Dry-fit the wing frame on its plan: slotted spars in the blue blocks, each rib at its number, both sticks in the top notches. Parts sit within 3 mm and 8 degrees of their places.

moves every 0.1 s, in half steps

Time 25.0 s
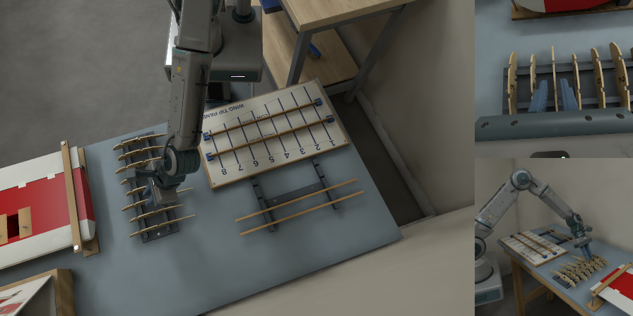C568 R438703299446582482467499594020e484600377

R500538500
R500528500
R500516500
hold
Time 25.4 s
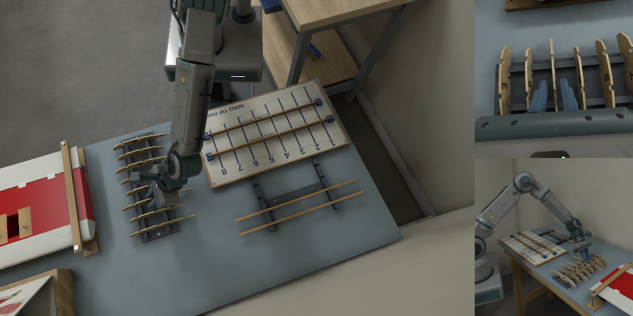C568 R437709299445582481468500595020e486603374

R500500500
R500498500500500500480
hold
hold
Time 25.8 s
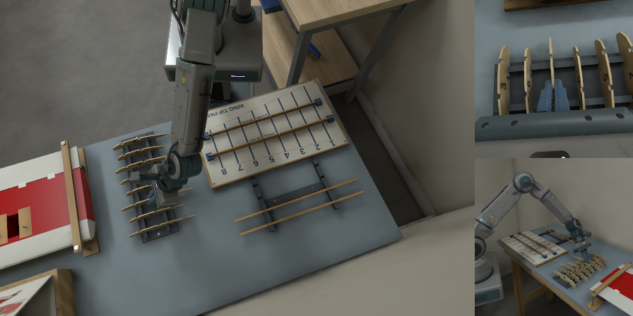C568 R437709299445582482468500595002e486603374

hold
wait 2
R500486497
R500470497
R501454499
